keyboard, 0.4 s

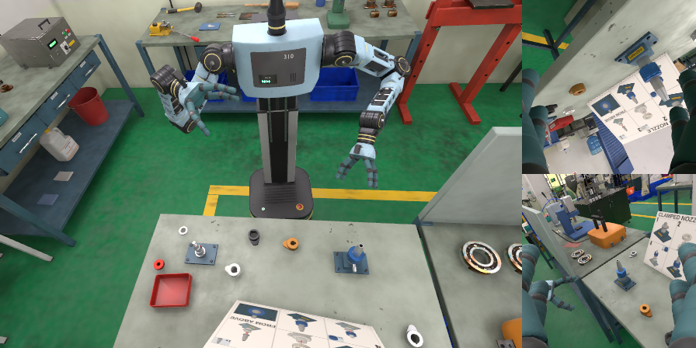R -150 457 572, 78 10 -62, -62 27 -74, 112, tips 19 -66 131, 19 66 131, -19 66 131, -19 -66 131. L 289 791 557, -27 63 -73, 65 -44 -62, 112, tips 19 66 131, 19 -66 131, -19 -66 131, -19 66 131. Base. Camera 923, -6 79 61, 100 7 0

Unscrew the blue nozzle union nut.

R> a2 r1 w5 L> a2 r2 w4 B 21 7 1.1
